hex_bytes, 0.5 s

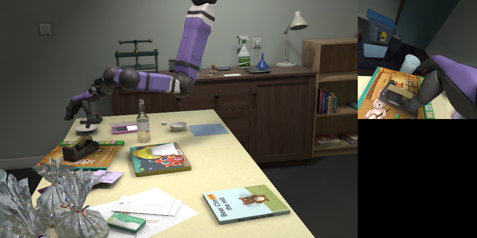R -404 389 1345, -26 96 -8, -87 -20 44, 85, tips 15 -2 122, 21 97 121, 4 98 123, -12 98 120, -28 96 101. Base. Camera 541, -1 28 96, 100 4 0

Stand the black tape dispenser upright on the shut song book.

80D8037D27D97F380115680080080080080080080080080080080080080E809802800800800
